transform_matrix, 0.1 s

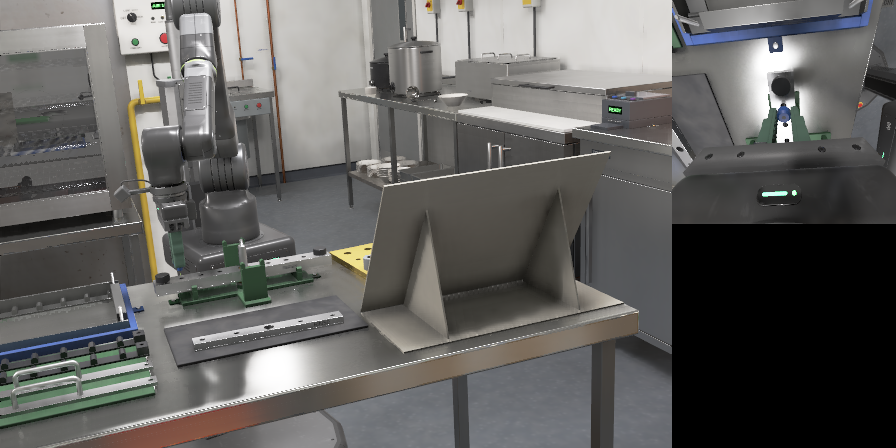R 431 -257 87, 0 0 -100, -98 19 0, 18. Base. Camera 1858 -686 524, -85 47 -26, 50 86 -8
matrix: -0.187 -0.982 0.001 0.431 -0.982 0.187 0.004 -0.257 -0.004 0.000 -1.000 0.087; gripper: 0.018
base: 0.000 0.000 0.000

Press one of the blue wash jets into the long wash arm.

matrix: -0.187 -0.982 0.002 0.432 -0.982 0.187 0.004 -0.257 -0.004 -0.002 -1.000 0.073; gripper: 0.000
